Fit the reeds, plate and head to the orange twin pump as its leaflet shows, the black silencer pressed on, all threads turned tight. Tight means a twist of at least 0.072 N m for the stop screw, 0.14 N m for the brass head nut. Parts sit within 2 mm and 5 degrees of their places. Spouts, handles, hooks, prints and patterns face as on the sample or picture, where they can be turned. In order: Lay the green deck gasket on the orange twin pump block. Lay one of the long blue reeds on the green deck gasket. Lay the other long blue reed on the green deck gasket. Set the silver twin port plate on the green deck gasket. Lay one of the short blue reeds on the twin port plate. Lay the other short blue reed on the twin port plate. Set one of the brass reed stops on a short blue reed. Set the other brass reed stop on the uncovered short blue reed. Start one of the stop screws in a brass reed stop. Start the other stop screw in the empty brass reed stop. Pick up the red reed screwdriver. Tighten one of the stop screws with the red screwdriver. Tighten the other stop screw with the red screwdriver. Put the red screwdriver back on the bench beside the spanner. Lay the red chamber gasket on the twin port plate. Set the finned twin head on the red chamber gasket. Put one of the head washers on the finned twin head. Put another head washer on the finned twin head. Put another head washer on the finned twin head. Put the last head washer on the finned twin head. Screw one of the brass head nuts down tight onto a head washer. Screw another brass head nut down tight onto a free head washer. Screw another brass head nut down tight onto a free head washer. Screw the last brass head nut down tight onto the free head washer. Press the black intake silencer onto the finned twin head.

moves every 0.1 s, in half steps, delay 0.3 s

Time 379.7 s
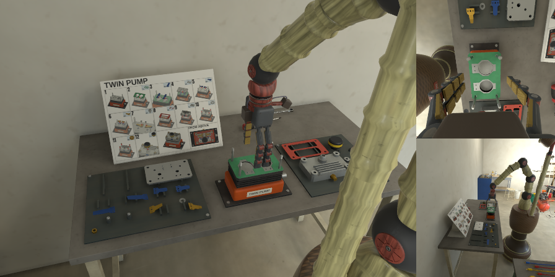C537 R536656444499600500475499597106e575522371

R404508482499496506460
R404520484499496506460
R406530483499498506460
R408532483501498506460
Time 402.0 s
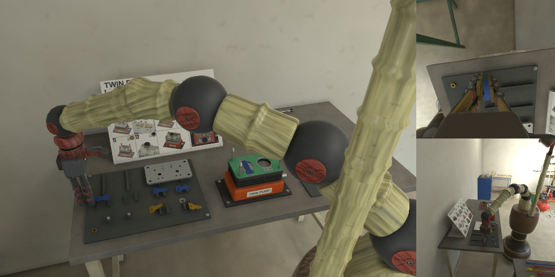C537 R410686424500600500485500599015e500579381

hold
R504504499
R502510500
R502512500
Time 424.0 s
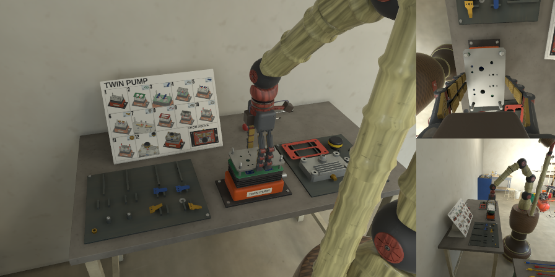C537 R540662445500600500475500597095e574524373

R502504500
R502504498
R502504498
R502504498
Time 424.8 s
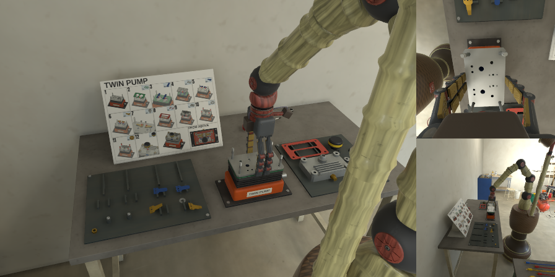C537 R540668445500600500475500597095e573526376

hold
R502498498
R502494500
hold
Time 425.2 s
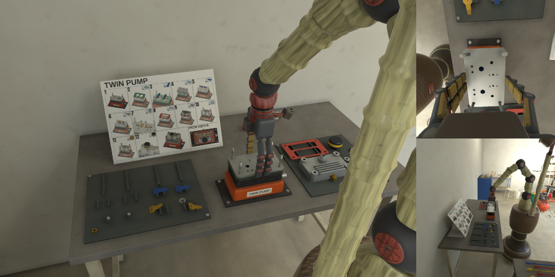C537 R540668445500600500475500597095e573526376

hold
hold
R502498500500500500510
R502500498
R502502498
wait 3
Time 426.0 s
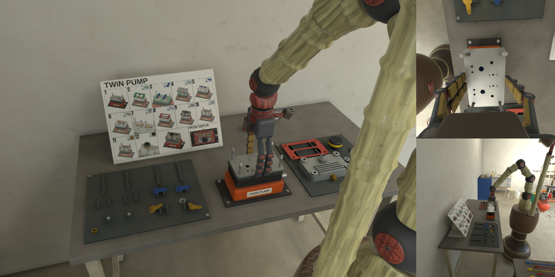C537 R540668445500600500475500597095e573526376

R504496497
hold
hold
hold
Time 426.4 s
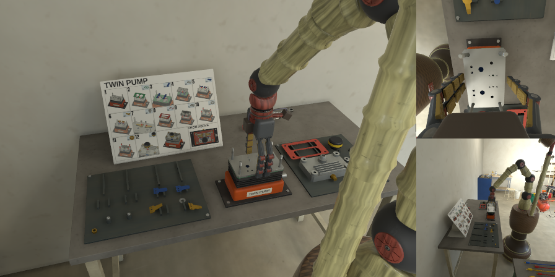C537 R540669445500600500475500597106e573527377

R502486498
R502470498502502500500
R498448498502506502500
R487430496500512502460
R467426495500532500460
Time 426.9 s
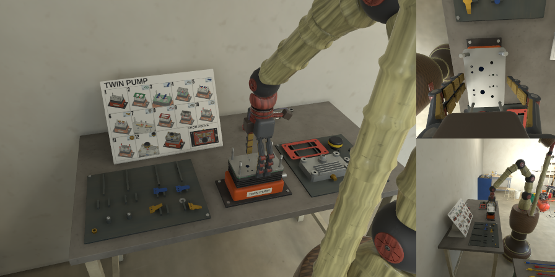C537 R540668445500600500475500597106e573526376

R442432495500552500460
R422458495498558500500
R408484495498558502500
R406508493498560502500
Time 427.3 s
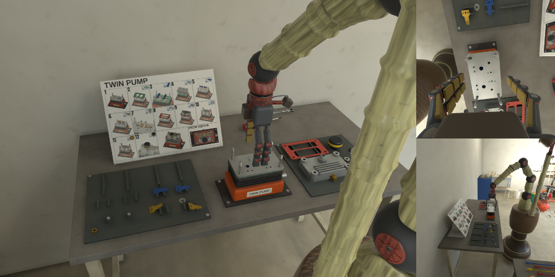C537 R536655445500600501488499599106e575522369

R410524493500562502460
R417542491500560502464
R426558492501560504500
R430566493501558504500
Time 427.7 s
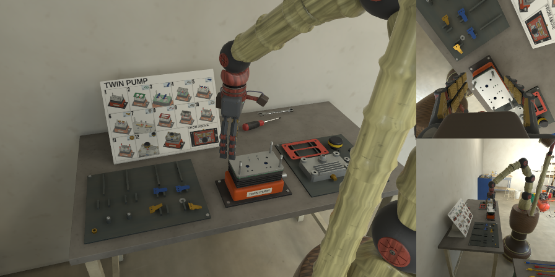C537 R517651444501600500532499595091e567524372

R432570495501558504500
R434572495501558504500
R436570494500558502500
R442562495500552502500
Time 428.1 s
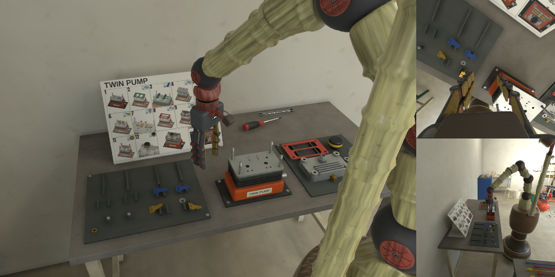C537 R500662443501600501571499571055e555531378

R453556496501544504500
R473542496501526504500
R491528497
R500512500
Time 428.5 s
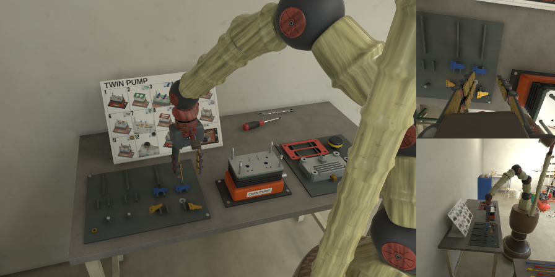C537 R486678442501600500593499536055e543541385

hold
hold
hold
R504502497
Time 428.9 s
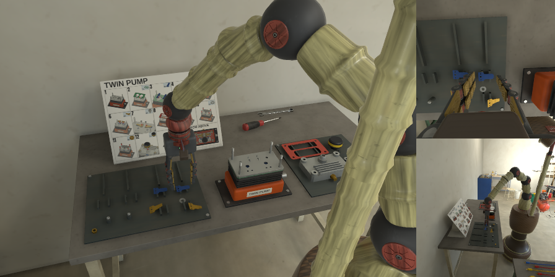C537 R481685442500600500597500525055e539545387

R506508497
R506514497
R504514497
R502512498
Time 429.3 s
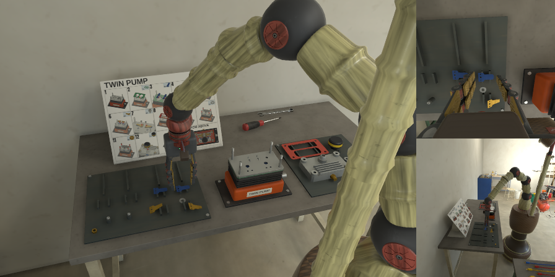C537 R482685442500600500597500525055e539545387

R502508500
R502504500
hold
hold
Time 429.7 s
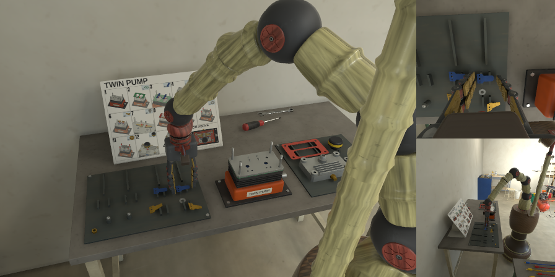C537 R482689442500600500597500525055e538547388

R502496498500500500485
hold
hold
hold
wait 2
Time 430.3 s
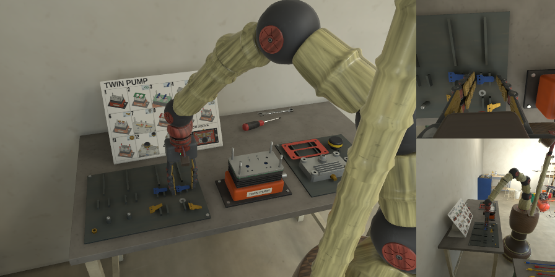C537 R482690442500600500597500525055e537548389

hold
hold
hold
R502496498500500500495
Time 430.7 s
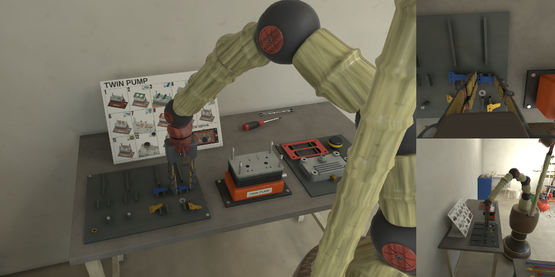C537 R482690442500600500597500525044e537548389

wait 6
R504484499
R506468499
R510448500500494500500
R516438501500484500500
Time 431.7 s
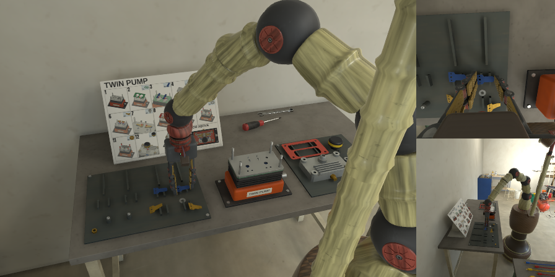C537 R482690442500600500597500525044e537548389

R522444500500464500500
R526454500500444498500
R529462501500434498500
R531462505500432500500
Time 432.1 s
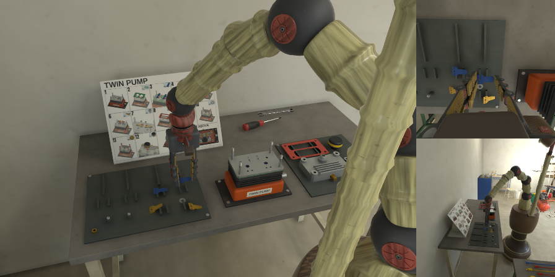C537 R484679442499600501594500533044e541542386

R535462504500432500500
R537462502500432498500
R537462502502432498500
R537464502502432498500
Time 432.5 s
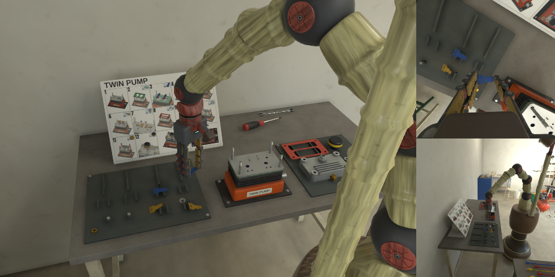C537 R490671443499600500567500574044e547537383

R535462502500432500500
R535464502500432500500
R537464504500432498500
R537464504500432498500
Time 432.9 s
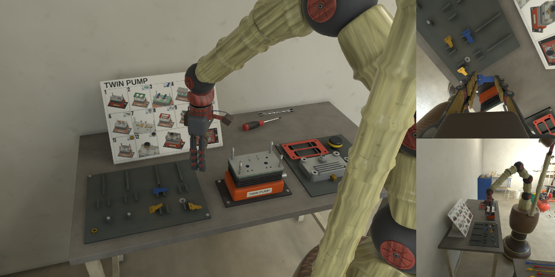C537 R498664444500600500522500598044e553532380

R537462502500432498500
R537464502500432500500
R535462502500432500500
R535464502500432500500
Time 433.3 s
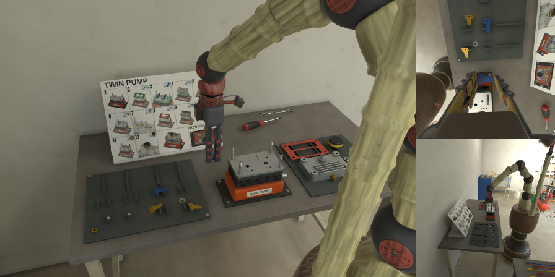C537 R505657445500600500471500596044e559528377

R537466504500432498500
R541472503500432498500
R543476503500432500500
R543480503500432500500
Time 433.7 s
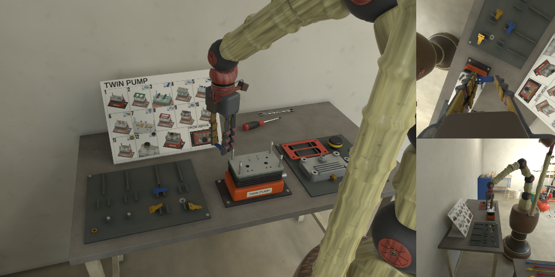C537 R513649446500600500428500569044e565525373

R545486503502432500500
R545494503500432500500
R543502503500432498500
R537508504500436498500
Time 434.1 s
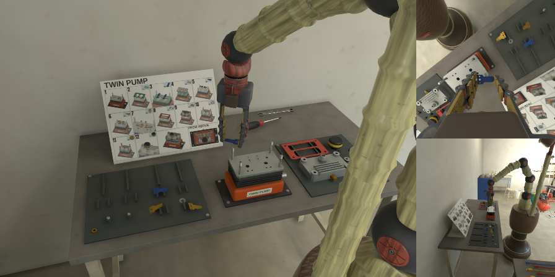C537 R522645447500600500403500525044e570522371

R529526501500460500500
R520542501
R512552500502498500500
R506552499
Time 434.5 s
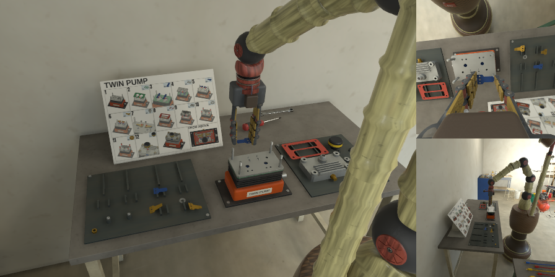C537 R530647448500600499402500478044e573522370

R502544498
R502530498
R503514495
hold
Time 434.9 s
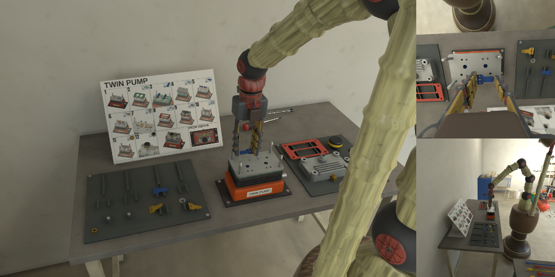C537 R532657448500600499403500475044e572524374

hold
R502496500
hold
R502500500
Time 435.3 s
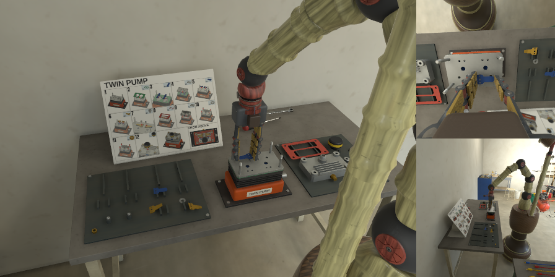C537 R532662448500600500403500475044e571526376

R502504500
R502506500
R502508500
R502508498
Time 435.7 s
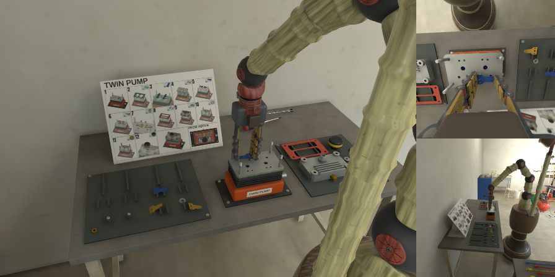C537 R532662448500600500403500476044e571526376

R502506498
R502502498
hold
hold
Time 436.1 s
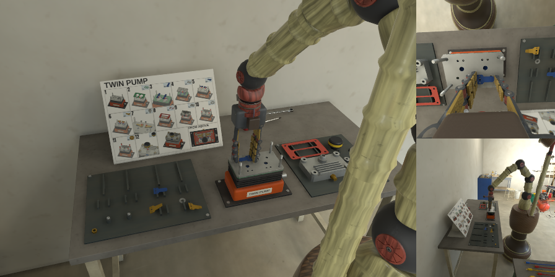C537 R532665448500600500403500476044e570527377

R502498500500500500510
hold
hold
hold
hold
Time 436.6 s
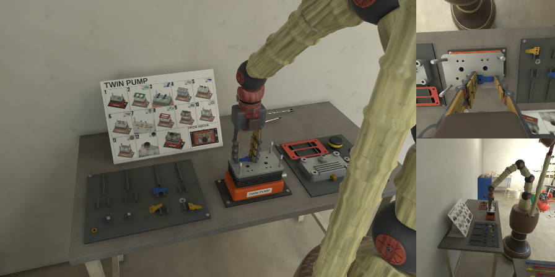C537 R532665448500600500403500476044e570527378

hold
R502496498
hold
hold
